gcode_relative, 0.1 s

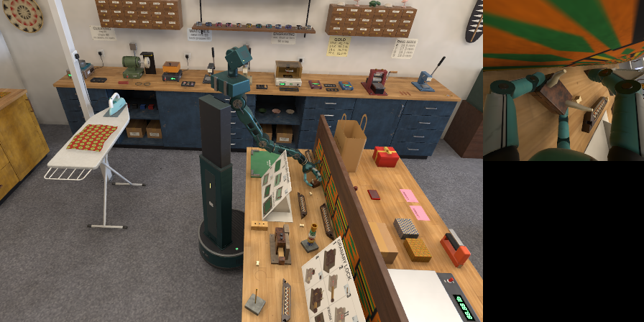R 382 -504 45, -21 -84 -50, -90 -2 43, 75, tips 0 -43 152, 46 27 152, -36 21 152. Base. Camera -1149 -1315 1411, 56 58 -59, 73 -68 3

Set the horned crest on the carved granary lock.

G91 G1 X-0.1 Y0.7 Z16.9 A0.5 B0.1 C0.0 S60.7
